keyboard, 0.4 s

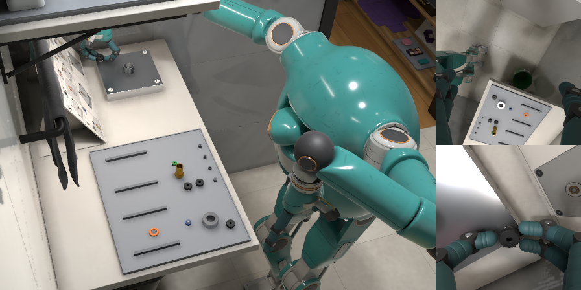R -303 1312 1566, 0 100 1, -98 0 20, 23, tips 0 -21 130, 12 19 130, -12 20 130. L 222 1030 728, 1 100 0, -76 1 -65, 126, tips 0 75 145, 12 -74 147, -12 -74 147. Base. Camera 1350, 5 74 68, 100 -6 0

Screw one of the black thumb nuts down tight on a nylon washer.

R> w1 e9 x9 thumb 0 0 -1 index 0 -4 0 middle 0 -4 0
